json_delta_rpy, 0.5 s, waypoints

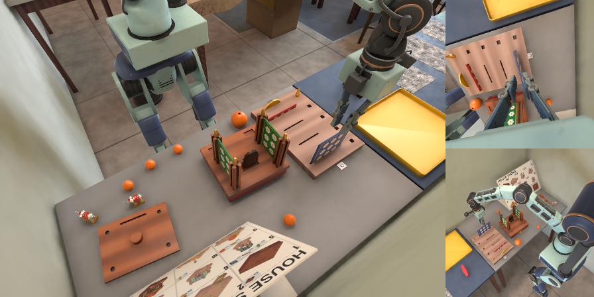R 608 260 144, -1 -1 -100, 100 0 -1, 18. Base. Camera 804 -210 629, -50 29 -81, 54 84 -4

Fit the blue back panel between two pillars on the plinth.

{"arm": {"position": {"x": 0.4, "y": 0.6, "z": -57.7}, "rotation": {"roll": 0.6, "pitch": -0.7, "yaw": 0.3}}}
